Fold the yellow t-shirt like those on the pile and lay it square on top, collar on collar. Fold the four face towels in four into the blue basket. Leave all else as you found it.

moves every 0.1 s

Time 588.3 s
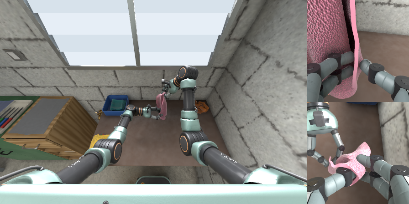C549 R519622372460588527506473596000t500497641i512505644m488504643e543609287 L515664361595531509510500400007t500512645i512487646m488488646e451615281 E500550

L500499500t500498502i500503501m500503501
Li500504500m500505500
L500498499t500496500i500504500m500505500
L500498499t500494500i500505500m500505500
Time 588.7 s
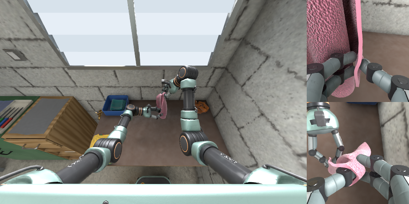C549 R519622372460588527506473596000t500497641i512505644m488504643e543609287 L515664361595531509510500400001t500509646i512491647m488491647e451615282 E500550

Lt500494500i500505500m500505500
Li500505500m500506500
Lt500498499i500507499m500508499
Li500508498
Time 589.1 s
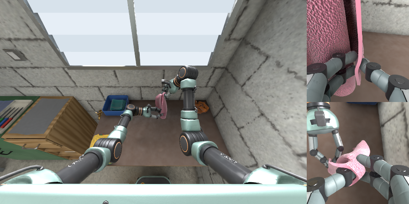C549 R519622372460588527506473596000t500497641i512505644m488504643e543609287 L515664361595531509510500400000t500511648i512493648m488494649e451615282 E500550

Lt500488495i500508496m500509496
Lt500475488i500516492m500517491
Lt500465478i500524486m500525485
Lt500464476i500527484m500527483
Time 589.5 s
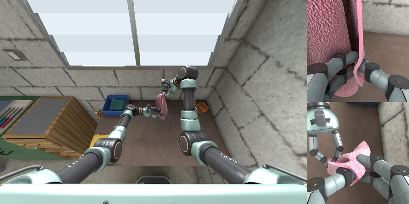C549 R519622372460588527506473596000t500497641i512505644m488504643e543609287 L515664361595531509510500400000t500507647i512494647m488495648e451615282 E500550

hold
Li500526485
hold
hold
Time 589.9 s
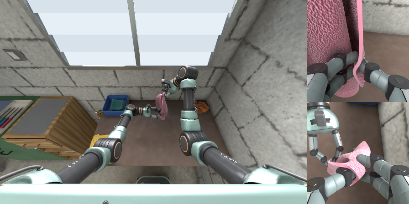C549 R519622372460588527506473596000t500497641i512505644m488504643e543609287 L515664361595531509510500400000t500507646i512494647m488495647e451615282 E500550

hold
hold
hold
hold
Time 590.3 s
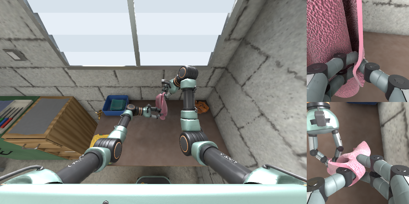C549 R519622372460588527506473596000t500497641i512505644m488504643e543609287 L515664361595531509510500400000t500507646i512494647m488495647e451615282 E500550

hold
hold
hold
hold
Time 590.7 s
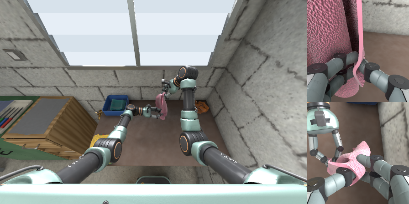C549 R519622372460588527506473596000t500497641i512505644m488504643e543609287 L515664361595531509510500400000t500507646i512494647m488495647e451615282 E500550

hold
hold
hold
hold
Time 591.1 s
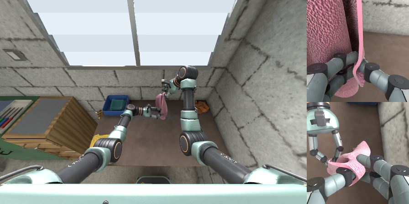C549 R519622372460588527506473596000t500497641i512505644m488504643e543609287 L515664361595531509510500400000t500507646i512494647m488495647e451615282 E500550

hold
hold
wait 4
R501502497499500499500 L490494499500501506500
R503505496498500499500 L479489501500501511500
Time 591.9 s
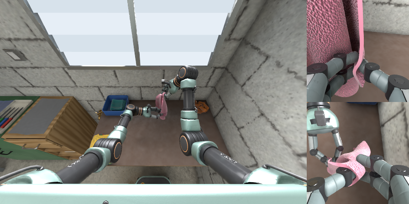C549 R519622372461588527506474596000t500497641i512505644m488504643e543609287 L514663361594534509509500400000t500507646i512494647m488495647e451615281 E500550

R503507495497499499500 L473486502499501514500
R503508495 L474486502499501515500
R504507495498500499500 L475486502499502515500
R504508495497500499500 L474486502499502515500
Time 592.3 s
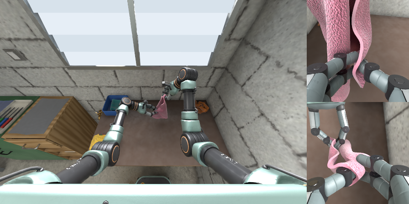C549 R520625371462589523505477597000t500497641i512505644m488504643e544610286 L503658362585553507507501400000t500507646i512494647m488495647e448617279 E500550

R504507495497500499500 L475486502498502514500
R503508495497500498500 L475486502499502514500
R503508494497500497500 L477483501500502515500
R503509494496499497500 L479480500501502517500
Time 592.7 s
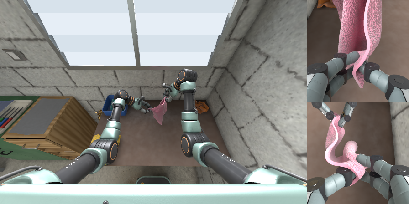C549 R522629369464591519504481598000t500497641i512506644m488504643e544611285 L492653363572569504505501400000t500507646i512494647m488495647e447616281 E500550

R504509494496499497500 L481478500502501517500
R505509494495500497500 L481478500502501517500
R504509493495500496500 L481479500502501517500m500526485
R504509494495500496500 L480478501502501517500
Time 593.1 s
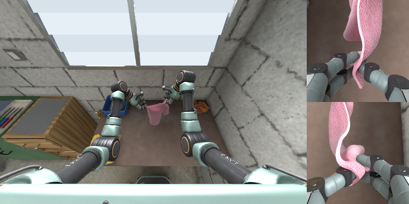C549 R523634366468594513503488599000t500497641i512506644m488504643e544610286 L483645364553584506503505400000t500507646i512495647m488495647e449614283 E500550

R503510494496499496500 L480479500501501517500
R503509494496499496500 L481480500501501516500
R502506495497500498500 L489487499501501510500
hold
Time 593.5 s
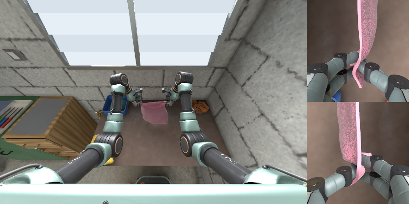C549 R525638365473596507501493600000t500497641i512506644m488504643e543610286 L476638365535593507500507400000t500506646i512495647m488495647e452612286 E500550

Rt500521487 L500499499500500501500
hold
hold
Rm500483491
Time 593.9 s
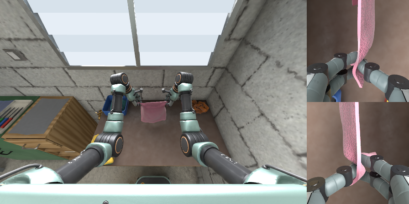C549 R525638365473596507502493600000t500497641i512506645m488504643e544610286 L475638365534594507500507400000t500506646i512495647m488495647e452611286 E500550

Ri500480489 L500499498
hold
Rt500521486
hold
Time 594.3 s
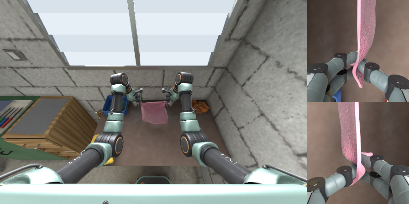C549 R525638365473596507502493600000t500497641i512506645m488504643e544610286 L476638365534594507500507400000t500506646i512495647m488495647e452612286 E500550

hold
hold
hold
hold
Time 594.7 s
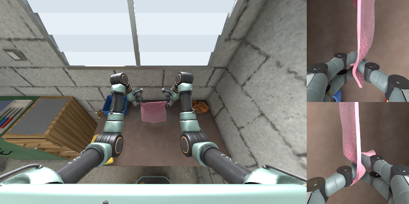C549 R525638365473596507502493600000t500497641i512506645m488504643e544610286 L475638365534594507500507400000t500506646i512495647m488495647e452612286 E500550

hold
hold
hold
hold
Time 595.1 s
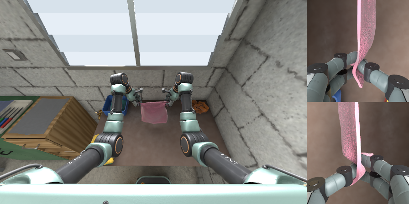C549 R525638365473596507502493600000t500497641i512506645m488504643e544610286 L475638365534594507500507400000t500506646i512495647m488495647e452612286 E500550

hold
hold
hold
hold
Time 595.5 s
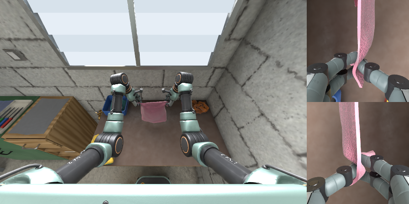C549 R525638365473596507502493600000t500497641i512506645m488504643e544610286 L475638365534594507500507400000t500506646i512495647m488495647e452612286 E500550

hold
hold
hold
hold
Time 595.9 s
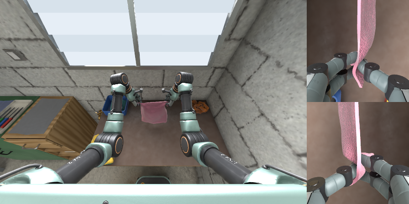C549 R525638365473596507502493600000t500497641i512506645m488504643e544610286 L475638365534594507500507400000t500506646i512495647m488495647e452612286 E500550

hold
hold
hold
hold
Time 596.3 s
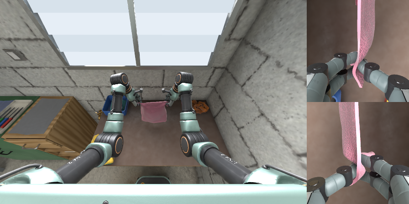C549 R525638365473596507502493600000t500497641i512506645m488504643e544610286 L475638365534594507500507400000t500506646i512495647m488495647e452612286 E500550

hold
hold
hold
hold
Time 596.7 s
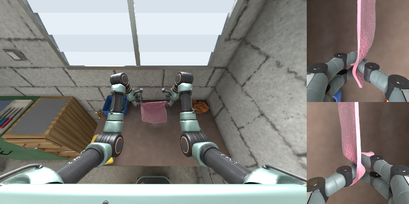C549 R525638365473596507502493600000t500497641i512506645m488504643e544610286 L475638365534594507500507400000t500506646i512495647m488495647e452612286 E500550

hold
hold
hold
hold
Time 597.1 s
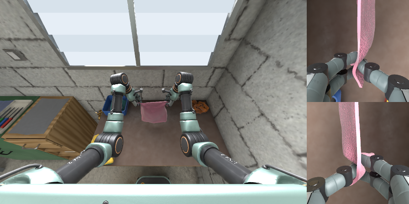C549 R525638365473596507502493600000t500497641i512506645m488504643e544610286 L475638365534594507500507400000t500506646i512495647m488495647e452612286 E500550

hold
hold
hold
hold
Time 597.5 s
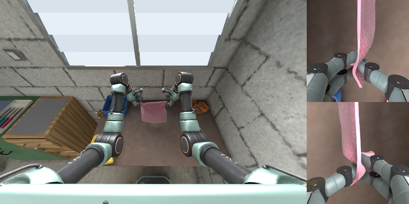C549 R525638365473596507502493600000t500497641i512506645m488504643e544610286 L475638365534594507500507400000t500506646i512495647m488495647e452612286 E500550

hold
hold
hold
hold
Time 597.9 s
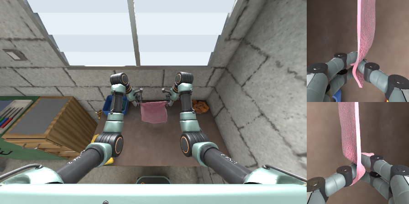C549 R525638365473596507502493600000t500497641i512506645m488504643e544610286 L475638365534594507500507400000t500506646i512495647m488495647e452612286 E500550

hold
hold
hold
hold
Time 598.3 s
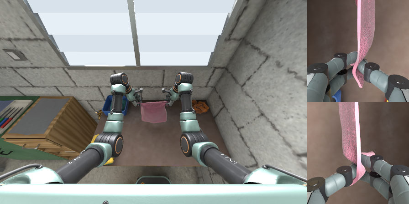C549 R525638365473596507502493600000t500497641i512506645m488504643e544610286 L475638365534594507500507400000t500506646i512495647m488495647e452612286 E500550

hold
hold
hold
hold
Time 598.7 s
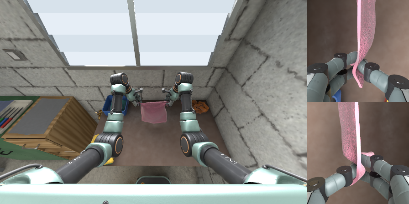C549 R525638365473596507502493600000t500497641i512506645m488504643e544610286 L475638365534594507500507400000t500506646i512495647m488495647e452612286 E500550

hold
hold
hold
hold
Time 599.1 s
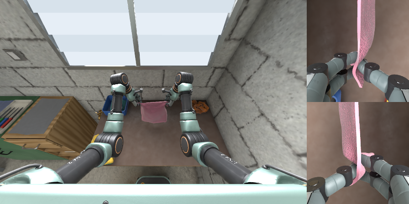C549 R525638365473596507502493600000t500497641i512506645m488504643e544610286 L475638365534594507500507400000t500506646i512495647m488495647e452612286 E500550

hold
hold
hold
hold
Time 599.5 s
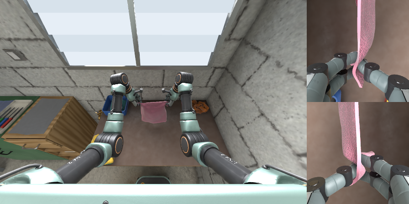C549 R525638365473596507502493600000t500497641i512506645m488504643e544610286 L475638365534594507500507400000t500506646i512495647m488495647e452612286 E500550

hold
R500506498499500500500 L499505498
R501513497 L499512497
R501517496499500500500 L499516496
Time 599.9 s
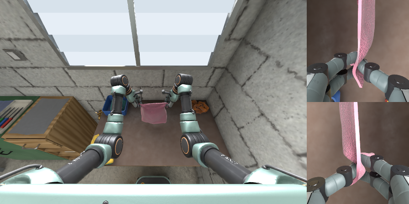C549 R525641364473596506501494600000t500497641i512506645m488504643e544611285 L475641364534594507500507400000t500506646i512495647m488495647e452612285 E500550

R501516496499500500500 L499515496
R501517496498499500500 L499515496
R501517495 L499515494
R501515490499500503500 L499514489500500499500
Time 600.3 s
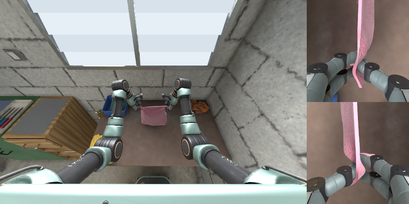C549 R525649363472596504501496600000t500497641i512506645m488504643e545612284 L475648363534594507500507400000t500506646i512495647m488495647e452614282 E500550

R501513483500500505500 L499513483500500497500
R501512479500500506500 L499513479500500497500
R501512478500500507500 L500512478500500497500
R501512479500500507500 L500512479500500497500
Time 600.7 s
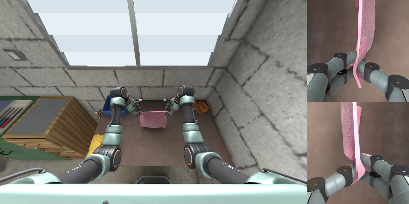C549 R525655354462593504501497600000t500497641i512506645m488504644e548619274 L475654354539592507501507400000t500506646i512495647m488495647e450621273 E500550

R501513480500500506500 L500513480500500497500
R501515481501500504500 L500515481500500497500
R500518480501500503500 L500518480
R500519479 L499519479500500499500
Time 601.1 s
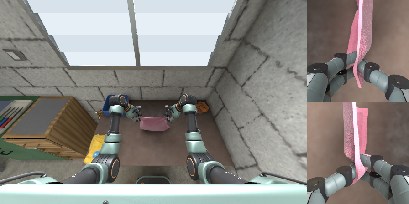C549 R525661347459591504501496600000t500497641i512506645m488504644e550623267 L475661347542591506501507400000t500506646i512495647m488495647e449624266 E500550

R500519479501501501500 L499519479500500499500
R500519479501501501500 L500519479
R500520479501500502500 L500519480500500499500
R501520479 L500519480501500498500
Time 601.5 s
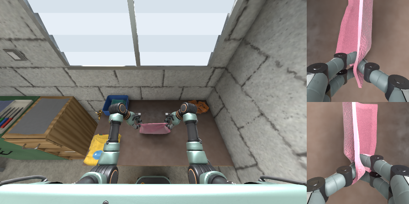C549 R525670339457590506502494600000t500497641i512506645m488504644e550626258 L475669339543590507501507400000t500506646i512495647m488495647e449627258 E500550

R501519480501500501500 L499519480
R500519480 L500519479
R500519480 L500518480
R500518481 L500518482
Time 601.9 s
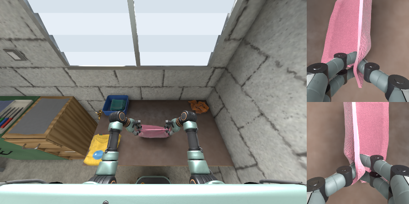C549 R525678331456590507502493600000t500497641i512506645m488504644e550628249 L475677331544590507501507400000t500506646i512495647m488495647e449629249 E500550

R501518481 L500519481
R500518481 L500519481
R500518481 L500518481
R500519480 L500518481
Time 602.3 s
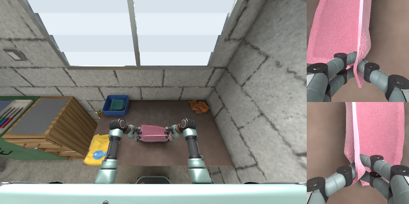C549 R525686324456590507502493600000t500497641i512506645m488504644e550629241 L475685324544590507501507400000t500506646i512495647m488495647e448629241 E500550

R500517482 L499516483
R500510489 L499510488
L500504495
hold
